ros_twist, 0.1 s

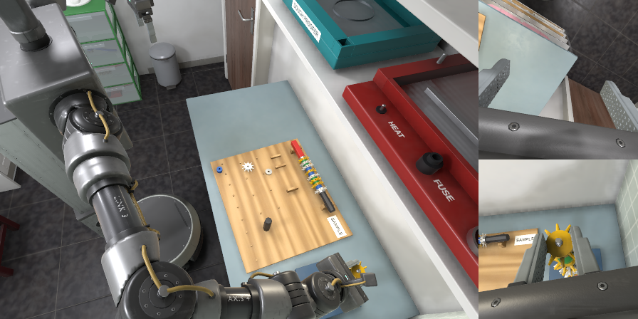R 474 -786 310, 80 -11 -59, -14 -99 0, 30. L 349 190 493, 0 0 -100, 0 100 0, 110. Base. Camera 144 -731 1017, 30 46 -83, 84 -54 1

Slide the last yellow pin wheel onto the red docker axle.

right_twist: {linear: {x: 0.013, y: -0.002, z: -0.075}, angular: {x: 0.01, y: 0.17, z: 0.00}}
right_gripper: {position: 0.000}
left_twist: {linear: {x: 0.000, y: 0.000, z: 0.000}, angular: {x: 0.00, y: 0.00, z: 0.00}}
left_gripper: {position: 0.110}
cmd_vel: {linear: {x: 0.000, y: 0.000}, angular: {z: 0.00}}
